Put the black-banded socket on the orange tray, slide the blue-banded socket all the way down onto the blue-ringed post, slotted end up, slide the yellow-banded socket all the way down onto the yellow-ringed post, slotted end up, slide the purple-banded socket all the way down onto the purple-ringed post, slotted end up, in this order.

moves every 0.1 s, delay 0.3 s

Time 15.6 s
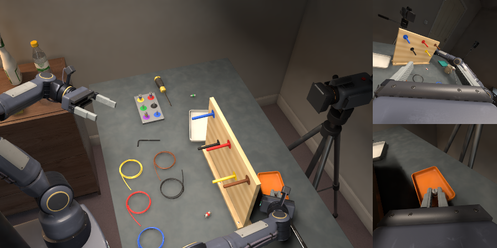C549 R587778411521554582597500475013e508726326 L437700439591512461468461413110e357667392

hold
hold
R499487498500500500540 L501504507500499502460
R500475495500500500540 L502510517501497504460
R503463487500500500540 L504517530501495508460
R506461477500500501540 L506522538501493512500
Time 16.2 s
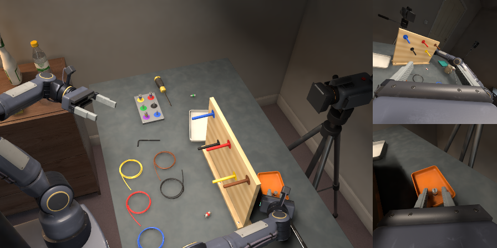C549 R587778411521554581597500476034e508726326 L437700439591512461468461413110e357668392

R511470464499500501540 L507524541501491515460
R514483452499500500540 L506525541502490516460
R510490444499500500537 L505523539502490516461
R502490444499500500500 L504522536502490516500
R490488447498499501500e491466470 L503520534502490516500
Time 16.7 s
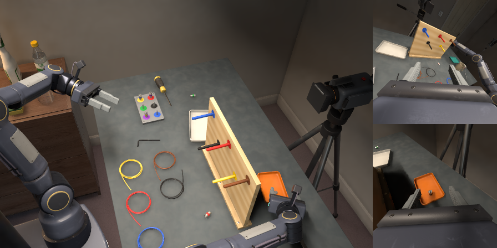C549 R591762399520555581597500475074e508717321 L440711457591531472486458410066e368664402

R480486449497499501500 L503520534502490516500
R470485456 L503519532501490516500
R463485461498500501500 L502519532501490516500
R457485466498500501500 L502518532502490516500
R454485471497499501500 L502518531502490516500
